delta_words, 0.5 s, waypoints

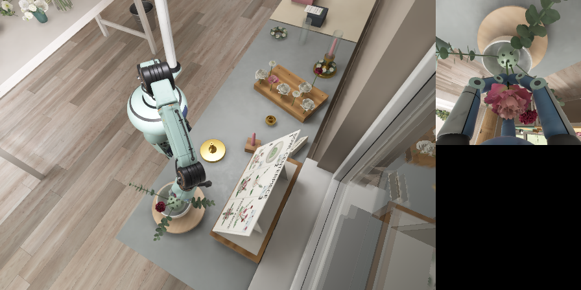R -220 1028 366, -32 94 7, -32 -4 -95, 0, tips 0 -9 145, 7 4 144, -7 4 144. Base. Camera 1236, -6 87 50, 100 7 0

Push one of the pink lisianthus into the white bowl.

R left 5 down 10 near 2 tipnear 1 tipleft 1 close 1t500505498i489496493m512495493
